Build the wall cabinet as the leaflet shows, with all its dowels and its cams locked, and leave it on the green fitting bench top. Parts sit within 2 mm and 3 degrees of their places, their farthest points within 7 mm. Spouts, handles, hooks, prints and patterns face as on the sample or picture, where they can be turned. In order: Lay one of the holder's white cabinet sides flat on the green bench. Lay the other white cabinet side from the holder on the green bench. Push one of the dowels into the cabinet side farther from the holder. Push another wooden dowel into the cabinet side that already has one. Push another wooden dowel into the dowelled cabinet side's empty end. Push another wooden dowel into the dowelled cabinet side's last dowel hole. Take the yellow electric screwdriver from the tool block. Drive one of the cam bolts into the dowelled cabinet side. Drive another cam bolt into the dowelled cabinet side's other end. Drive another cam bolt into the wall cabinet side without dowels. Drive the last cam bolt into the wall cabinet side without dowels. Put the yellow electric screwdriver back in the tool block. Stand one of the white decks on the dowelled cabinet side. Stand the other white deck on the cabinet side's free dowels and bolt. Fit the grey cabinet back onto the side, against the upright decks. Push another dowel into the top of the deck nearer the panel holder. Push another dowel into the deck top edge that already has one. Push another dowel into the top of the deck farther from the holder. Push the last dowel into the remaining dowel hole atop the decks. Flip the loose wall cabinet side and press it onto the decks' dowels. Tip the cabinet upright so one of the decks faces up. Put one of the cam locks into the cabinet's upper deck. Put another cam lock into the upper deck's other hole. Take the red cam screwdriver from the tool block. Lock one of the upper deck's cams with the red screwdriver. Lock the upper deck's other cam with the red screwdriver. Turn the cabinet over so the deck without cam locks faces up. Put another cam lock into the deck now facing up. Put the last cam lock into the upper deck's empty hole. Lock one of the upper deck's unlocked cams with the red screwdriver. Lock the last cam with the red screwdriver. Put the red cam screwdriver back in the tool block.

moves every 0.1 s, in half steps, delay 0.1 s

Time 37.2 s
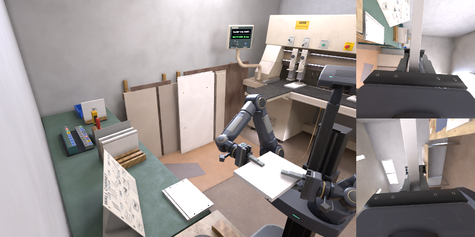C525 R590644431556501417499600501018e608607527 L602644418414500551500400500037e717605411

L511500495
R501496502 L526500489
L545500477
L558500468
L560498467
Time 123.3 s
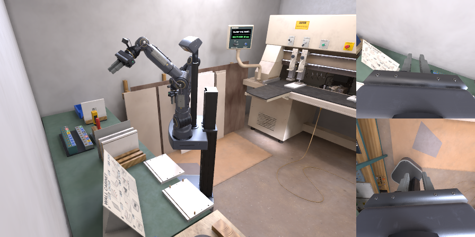C525 R490697755500600500573500568034e534586717 L411563533431553450432477570020e506586571

hold
hold
L497502502
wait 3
L486504523500502500500
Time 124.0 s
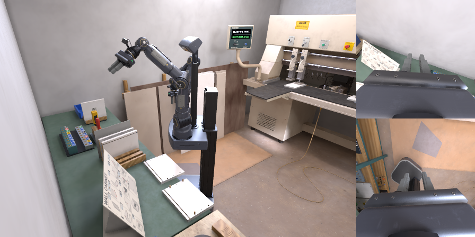C525 R490697755500600500573500568034e534586717 L411563533431553450432477570020e506586571

L474508545502504499500
L457510574504506500500
L447514597506506501500
L440520608506508501500
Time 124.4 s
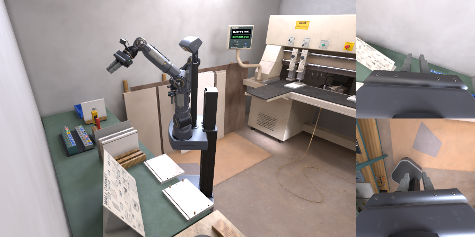C525 R490697755500600500573500568034e534586717 L404565544430554454434476571020e504585574

L436524616506510499500
L437530617508508497500
L439536621508508497500
L444542615508508497500
